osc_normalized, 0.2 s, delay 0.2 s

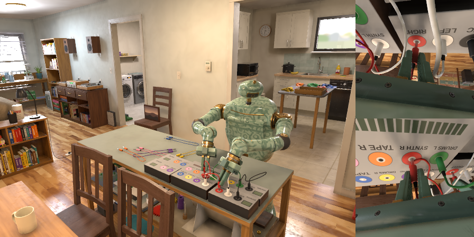R 724 30 99, 52 21 -83, -34 94 3, 13. L 789 174 99, 54 -18 -82, 35 94 2, 12. Base. Camera 1732 736 758, -72 -64 -28, -66 75 -3

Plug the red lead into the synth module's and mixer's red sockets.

[0.002, 0.003, -0.062, 0.000, 0.000, 0.000, 1.00, 0.000, 0.000, -0.061, 0.000, 0.000, 0.000, 1.00, 0.000, 0.000, 0.000]
